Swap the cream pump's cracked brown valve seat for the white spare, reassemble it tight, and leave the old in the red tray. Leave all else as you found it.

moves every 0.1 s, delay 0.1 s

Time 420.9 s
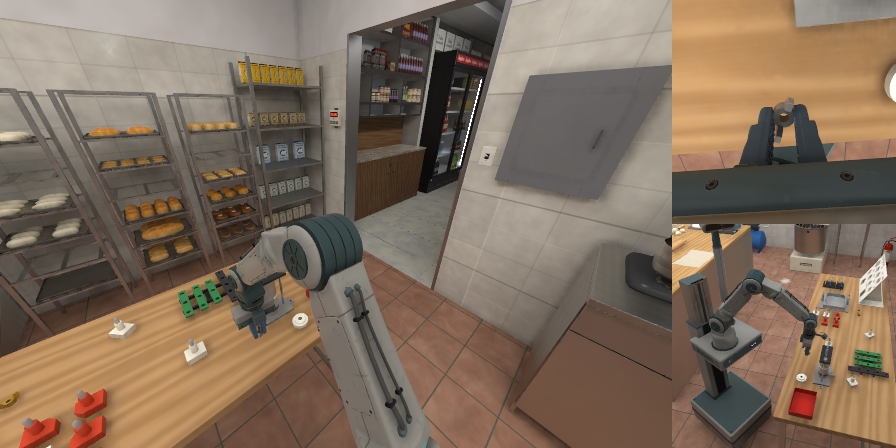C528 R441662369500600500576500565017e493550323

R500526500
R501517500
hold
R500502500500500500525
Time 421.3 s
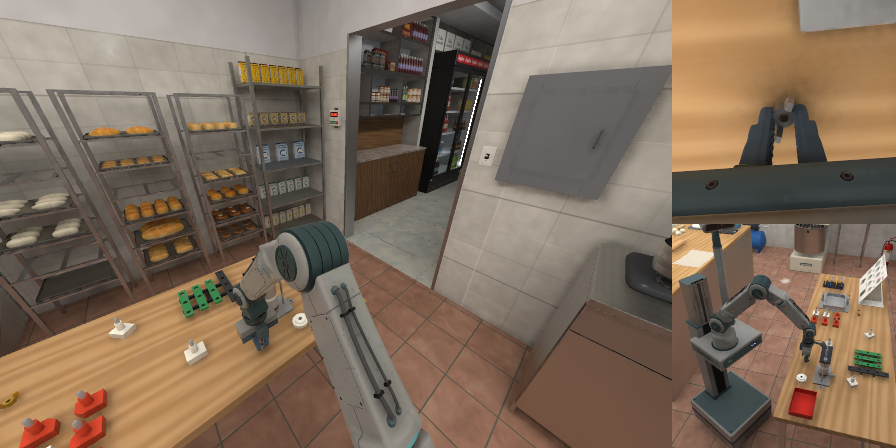C528 R441675369500600500576500565017e489556327

hold
hold
hold
hold
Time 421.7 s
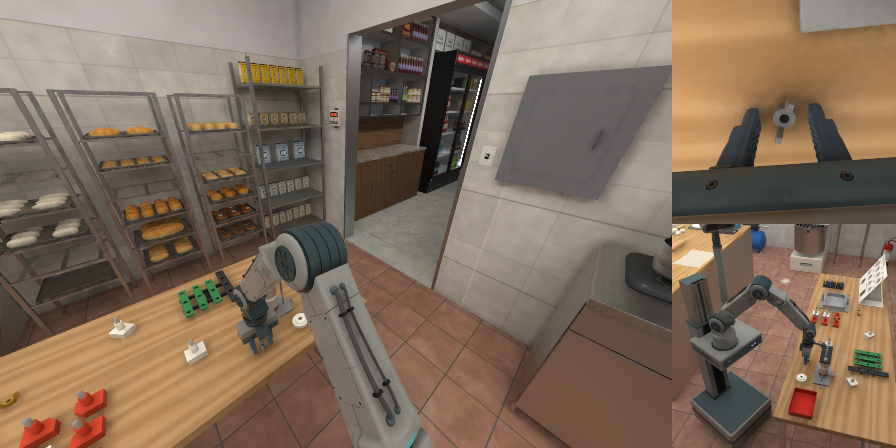C528 R441675369500600500576500565042e489556328

hold
R500489500
R500476500500502500500
R500461500500507500500
R500450500500513500500
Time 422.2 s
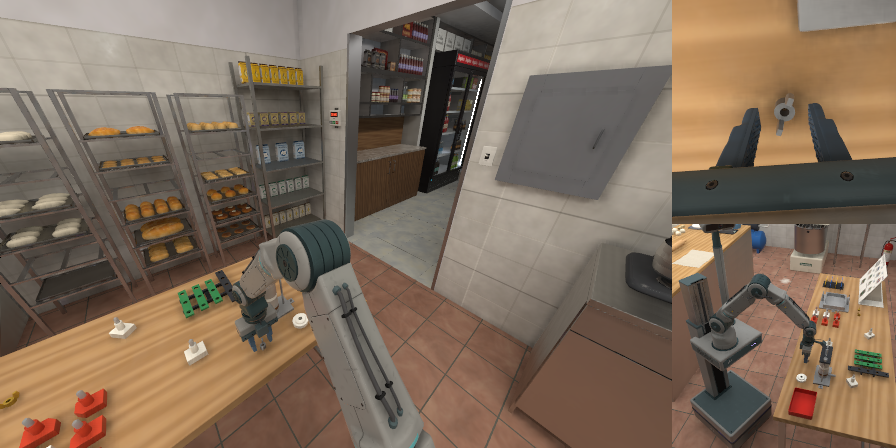C528 R441672369500600500576500565042e491554325

R500444500500518500500
R500444499500520500500
R500444500499521500500
R500445501499521500500
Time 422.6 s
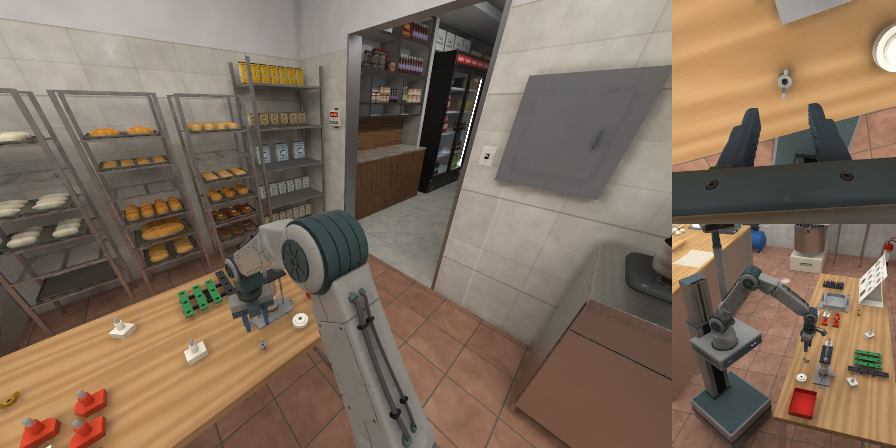C528 R441647369500600501590500544042e496545316

R501449507500522500500
R503456515500523499500
R505472531500524499500
R508488545500524500500
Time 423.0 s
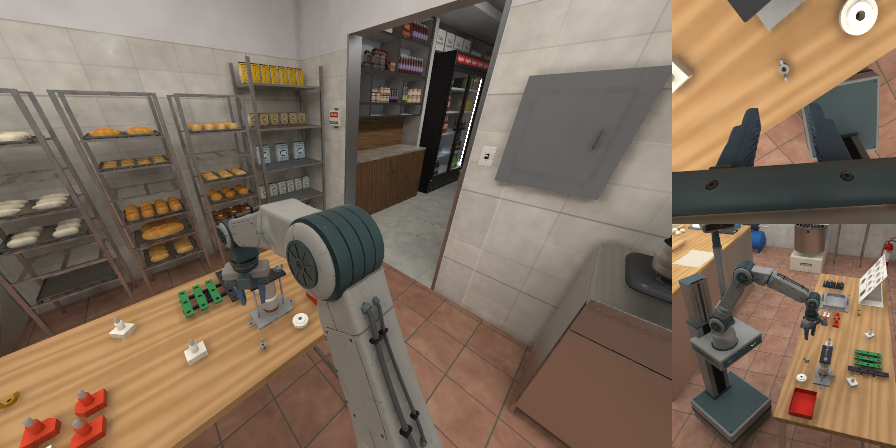C528 R442625372500600500599500512042e499541310

R510499553500523500500
R511503555500522500500
R510504555500522500500
R510504553500521500500
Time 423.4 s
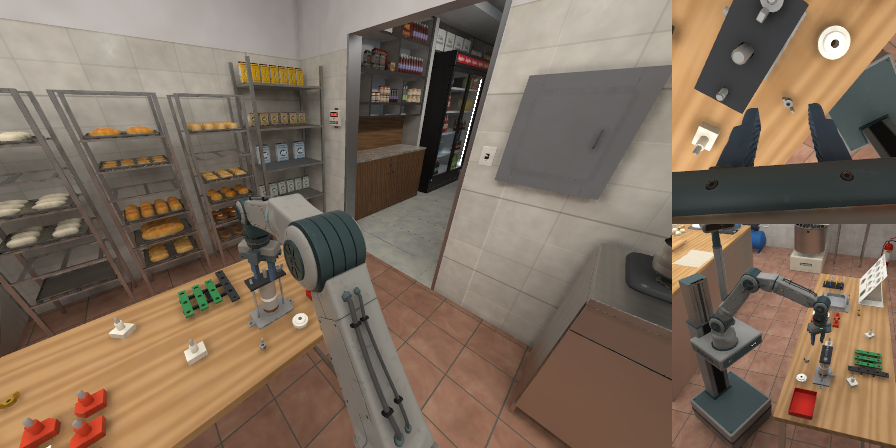C528 R446622393500600500597500476042e495549321

R508504542500516500500
R505503529501511500500
R503501515501506500500
hold
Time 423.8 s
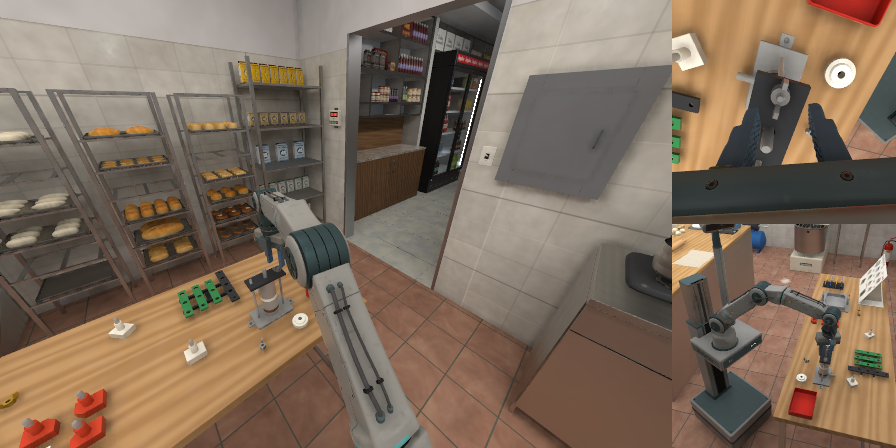C528 R449624411500600500588500453042e491561334

hold
hold
hold
hold
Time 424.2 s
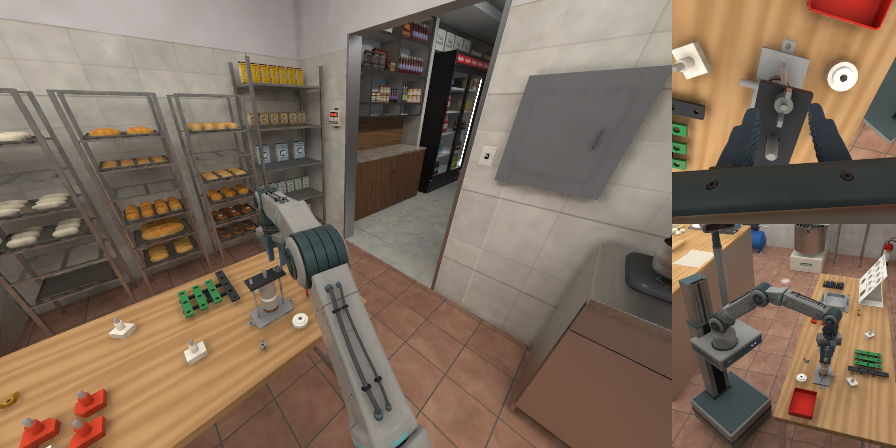C528 R450624412500600500587500451042e491561335

R500507499500499500500
R500515499
R500518499
R500516500
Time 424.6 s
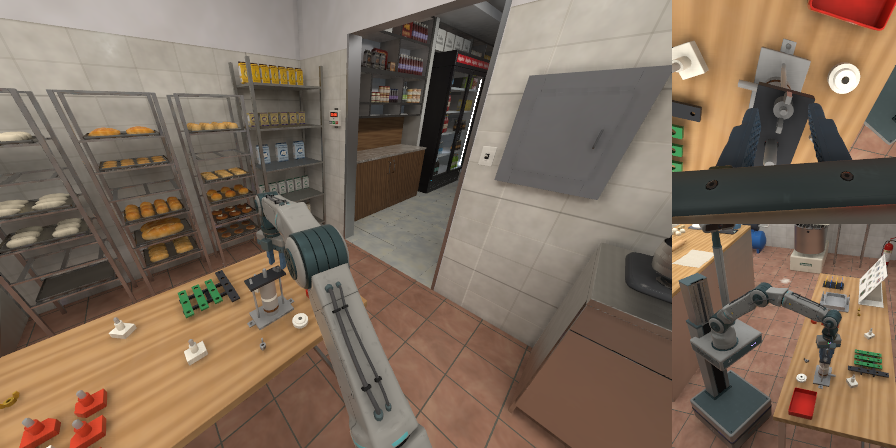C528 R449628412500600500588500452042e491561335

R500509500
hold
hold
R500499500500500500488
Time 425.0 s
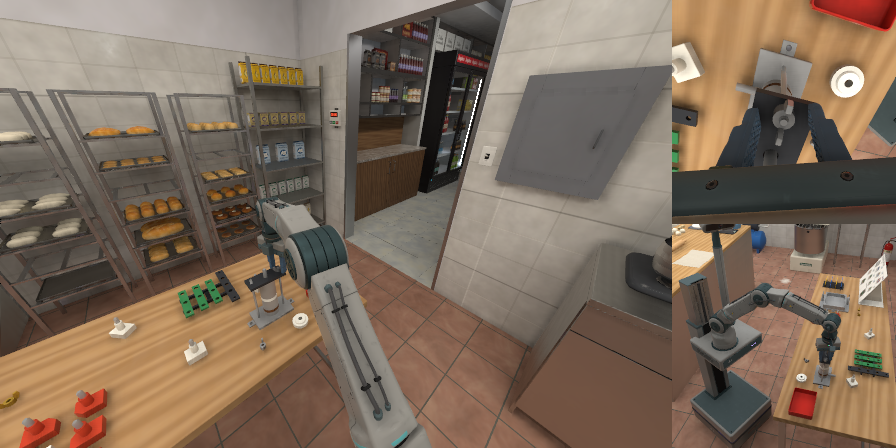C528 R449631412500600500588500452042e490562335

hold
hold
hold
R500500500500500500470
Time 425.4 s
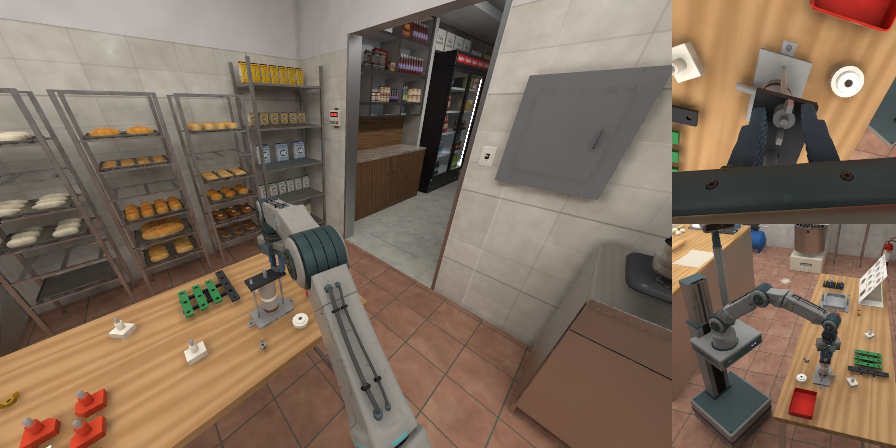C528 R449631412500600500588500452030e490562335

hold
hold
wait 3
R500500500500477500500
R500500500500453501500
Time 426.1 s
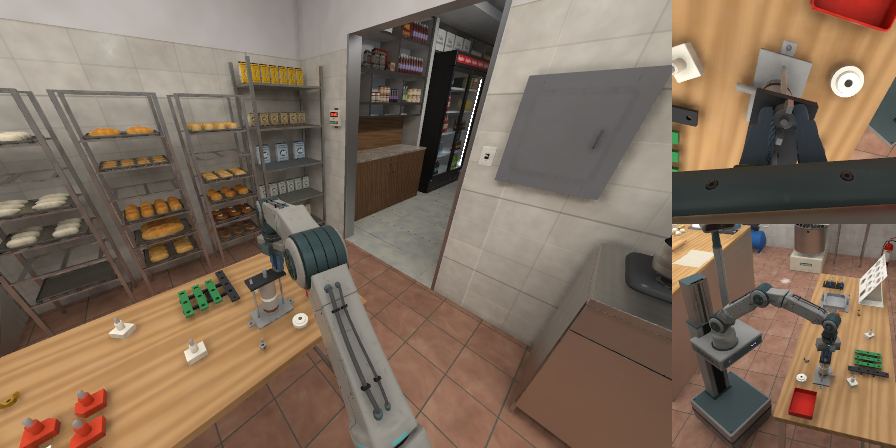C528 R449631412500600500588500452017e490562335

R500500500500444501500
R500500500501444501500
R500500500500445501500
R500500500500445500500
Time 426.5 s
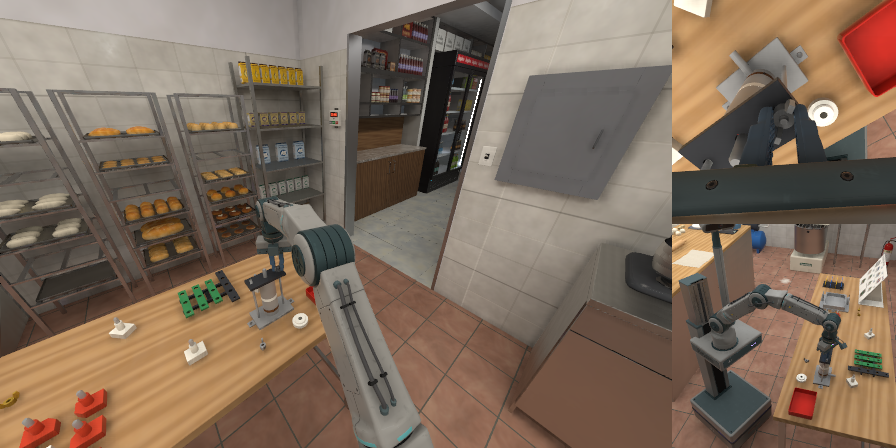C528 R449631412500600500597500525017e494562337

R500500500500445500500
R500500500500448501525
R500500500500468501500
R500500500500489500500
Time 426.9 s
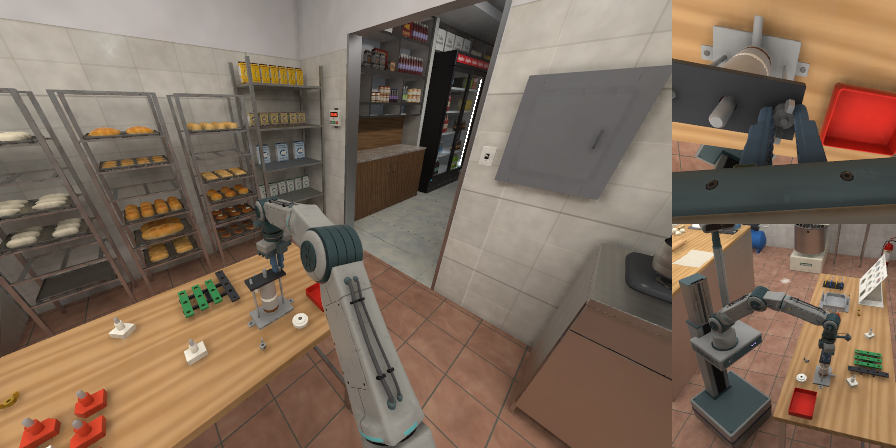C528 R449631412500600500556500583017e498563340

hold
R502500500500500500500
R514500501
R526499505
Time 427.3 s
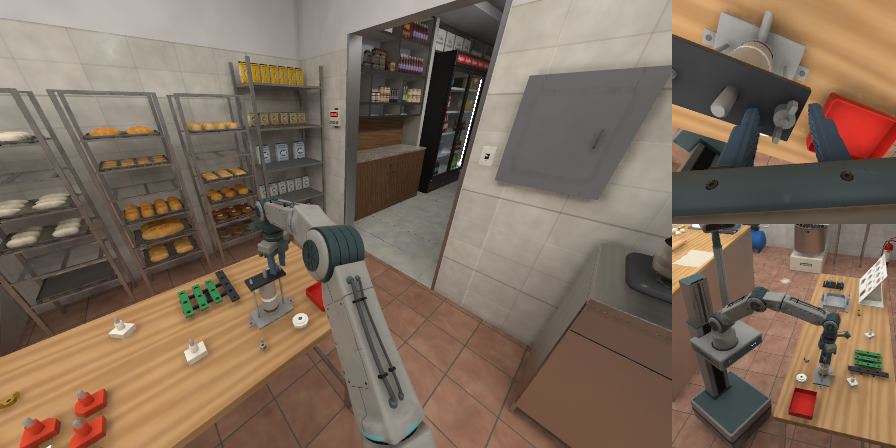C528 R450631412500600500539500592042e498563340

R525498514
R514499522
R497501525
R484501522
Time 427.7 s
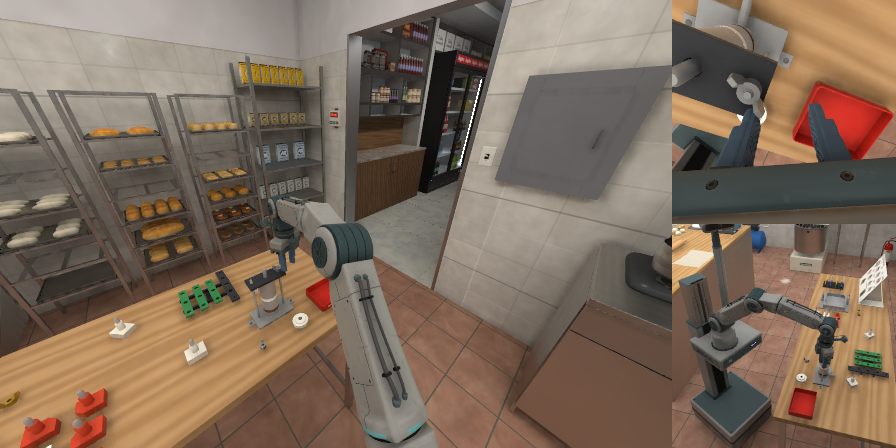C528 R458631417500600500539500592042e502563342

R473500513
R471500503
R476500489
R486499478
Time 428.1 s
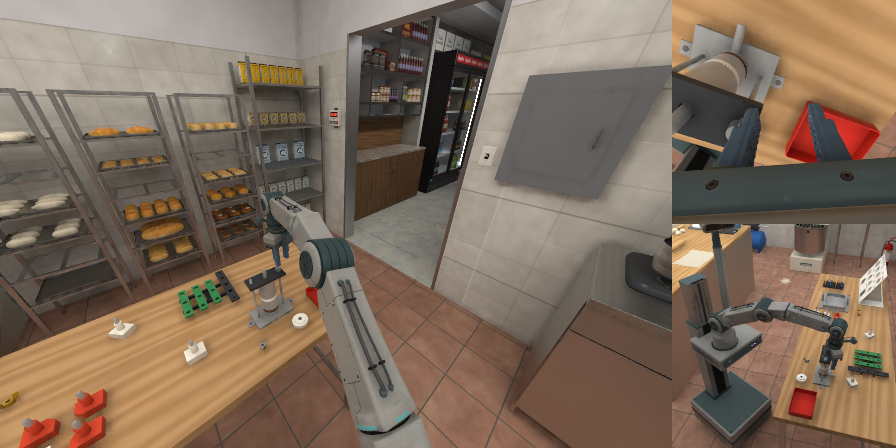C528 R449631423500600500539500592042e493575348

R502499475
R514499477
R525499485
R531499496
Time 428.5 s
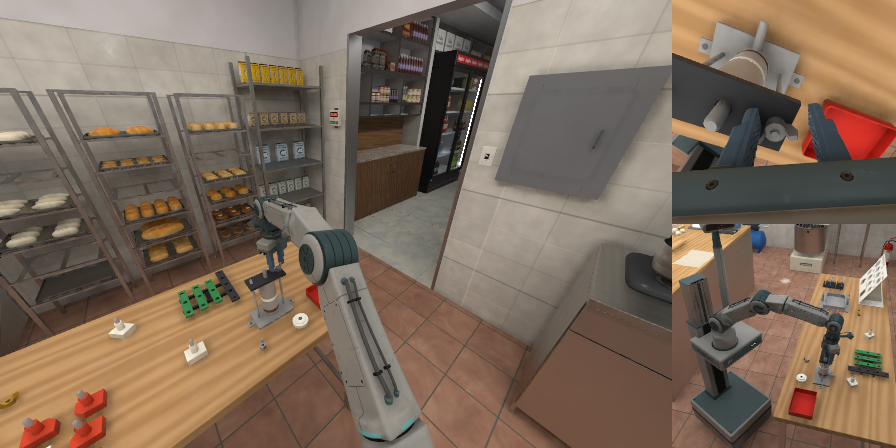C528 R449631414500600500539500592042e497565341

R525499511
R514500522
R498501525
R484500523
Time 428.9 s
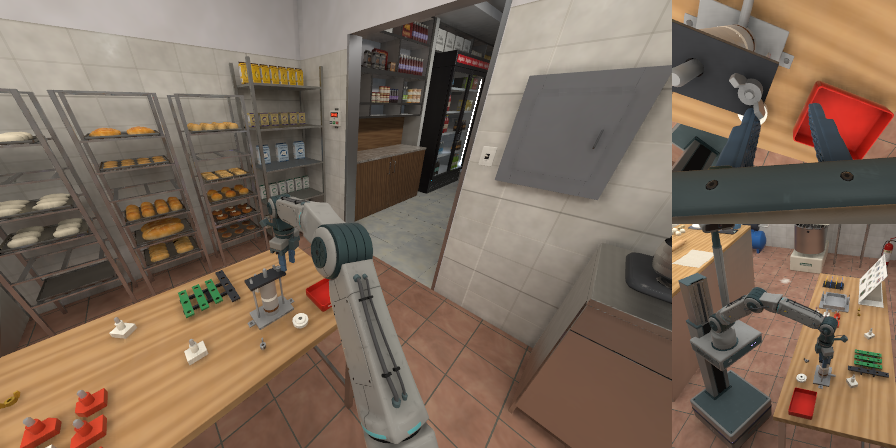C528 R457630416500600500539500592042e502563342

R474500514
R471500504
R477500489
R486500478
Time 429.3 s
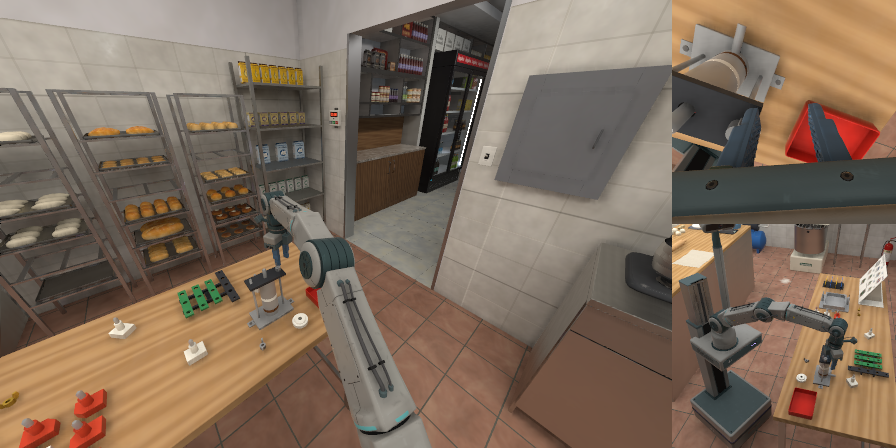C528 R449630423500600500539500592042e493576348

R502499475
R514499477
R525499485
R531499496
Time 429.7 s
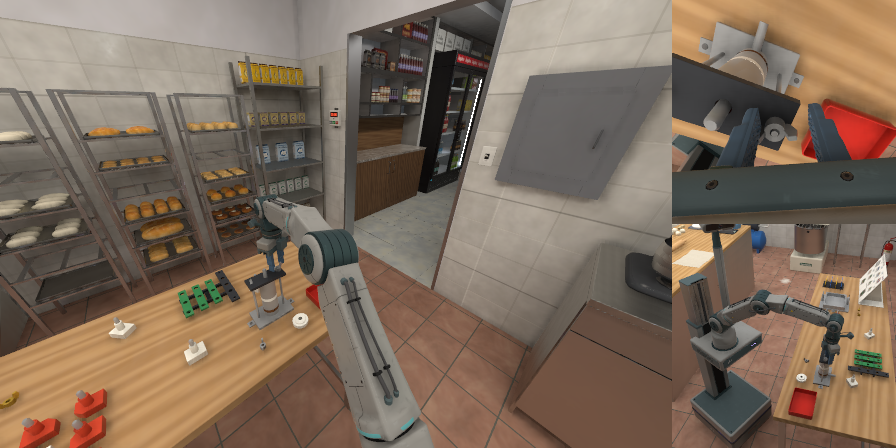C528 R449630414500600500539500592042e497565341

R525499511
R514500522
R498501525
R485500523
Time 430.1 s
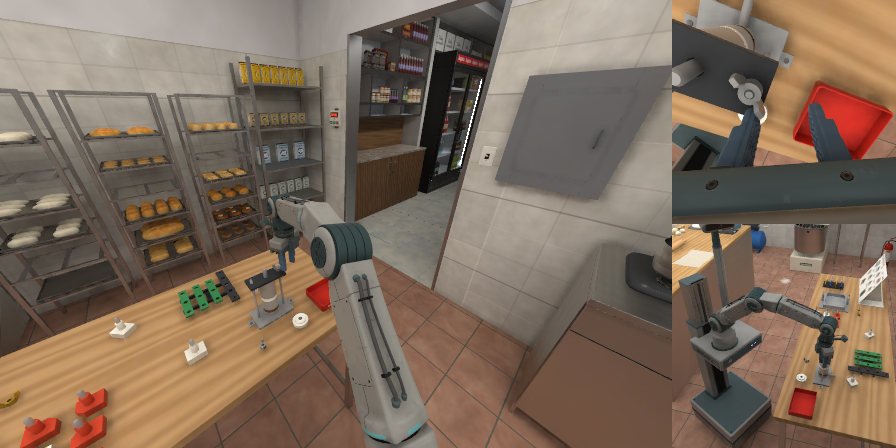C528 R458630417500600500539500592042e501563342

R474500514
R470501503
R476500489
R487499479
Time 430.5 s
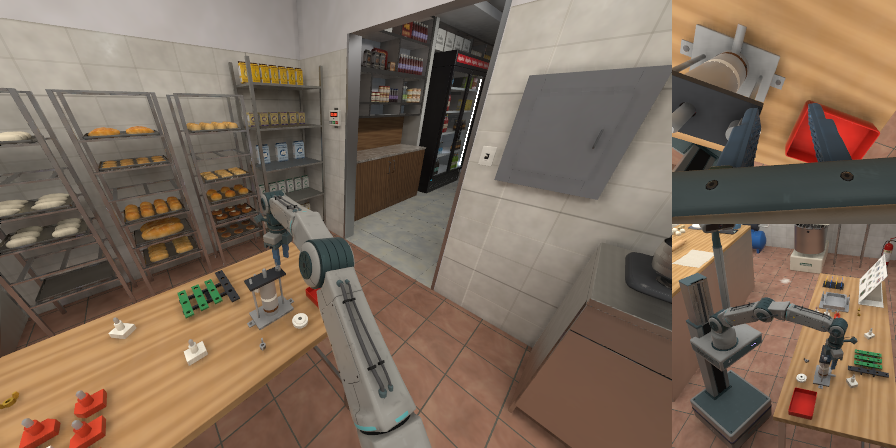C528 R449630423500600500539500592042e493575347

R503499477
R514499479500500500492e521470485
R512499484e516479489
R504500491500500500490
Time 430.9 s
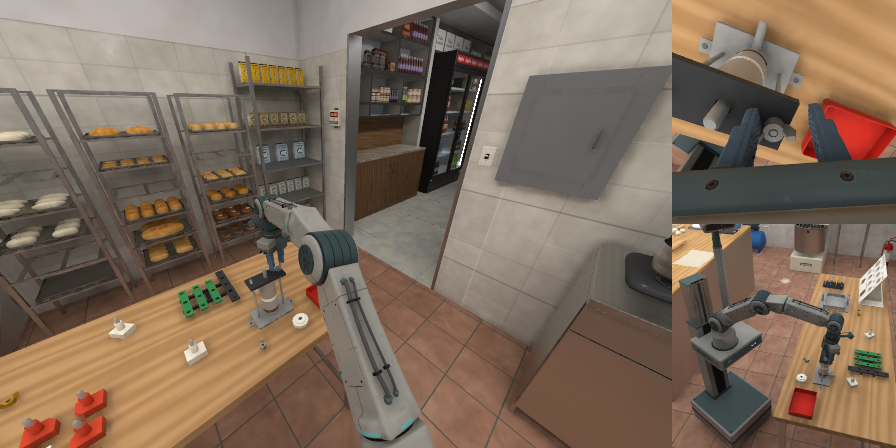C528 R449630415500600500539500592037e497565342

R498501496
R499501498500500500473
hold
hold
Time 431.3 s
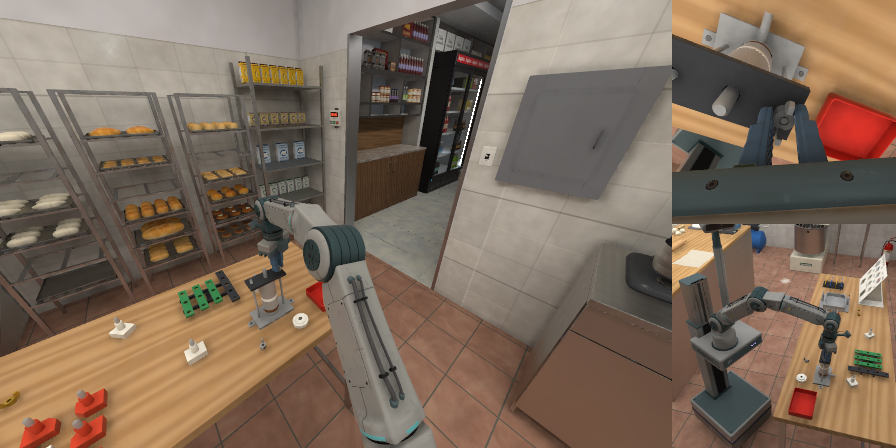C528 R449630412500600501539499592017e498563340

hold
R501500499
R501497499499500500500
R501495499
R501496499
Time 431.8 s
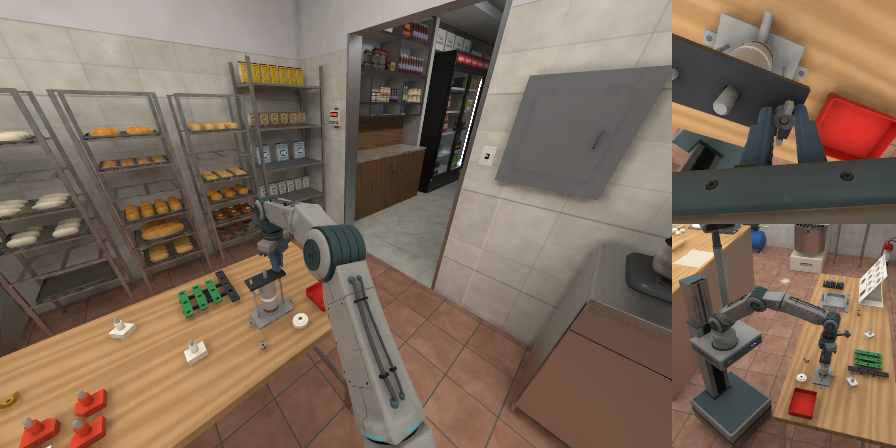C528 R449630412500600500539500592017e498562340

hold
hold
R501490499
R501483496500501500500
R502484486500505500500
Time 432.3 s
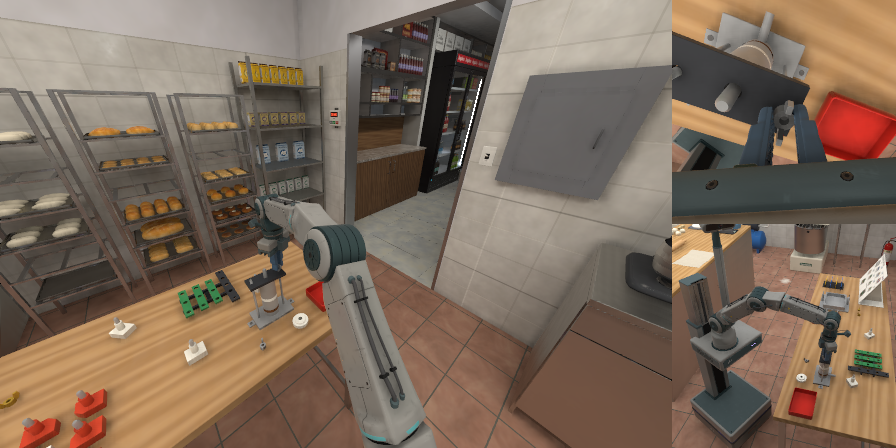C528 R449628412500600500539500592017e499562339

R503490474500510500500
R504496461500515500500
R505499452500519500500
R505500449500520500500
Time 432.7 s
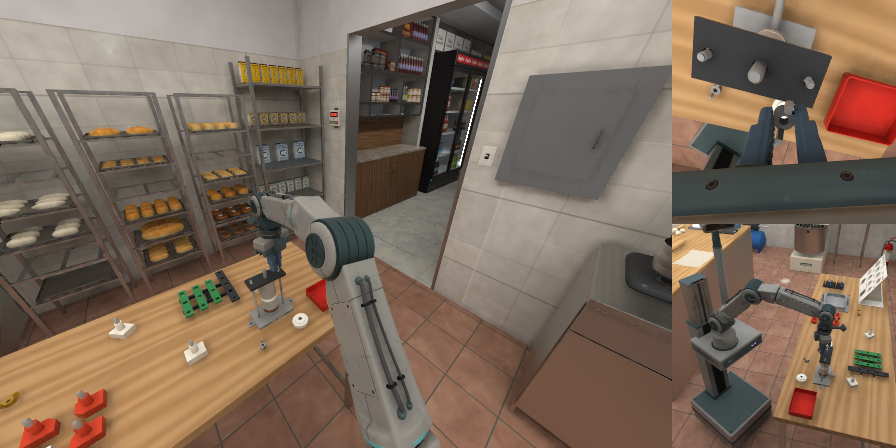C528 R450623401500600500552500585017e501553331

R505504451499519500500
R504516462499514499500
R502529476499509499500
R501541489499505500500
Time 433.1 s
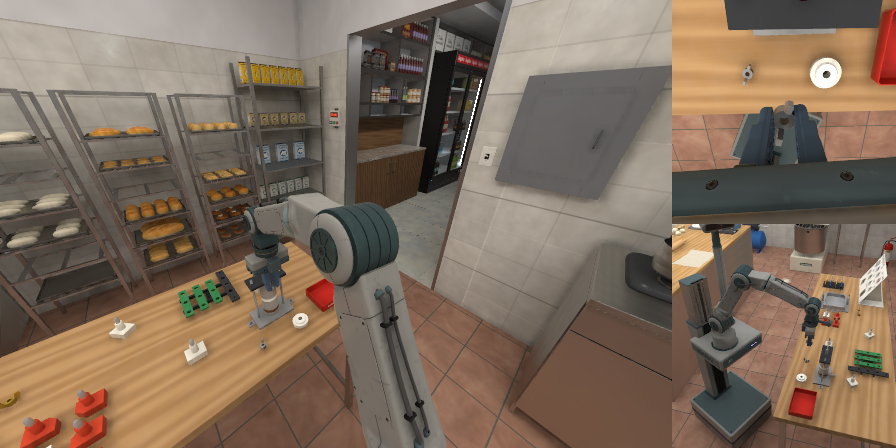C528 R452626382500600501573500569017e505542316

R501549497
R501552500
R500553500
R500552500
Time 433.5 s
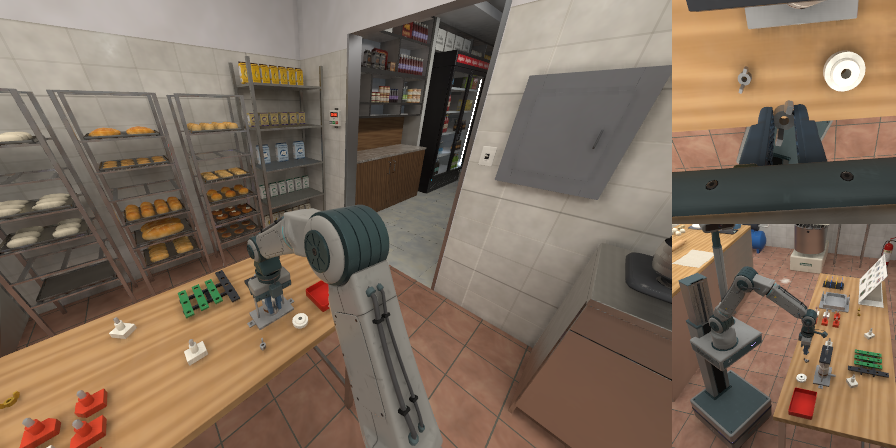C528 R452644379500600499576500565017e502546320

R500550500501500500500
R500542500
R500532500
R501522500
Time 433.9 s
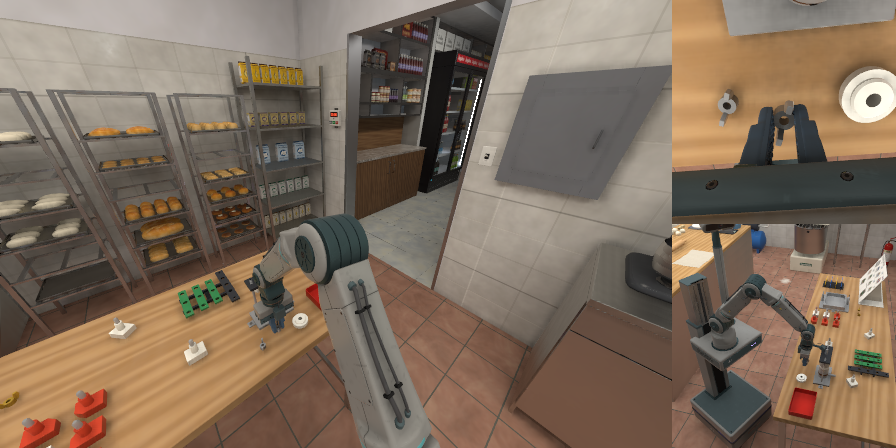C528 R452666378500600500576500565017e497553328

R501515500
R500507500
R500502500500500500525
hold
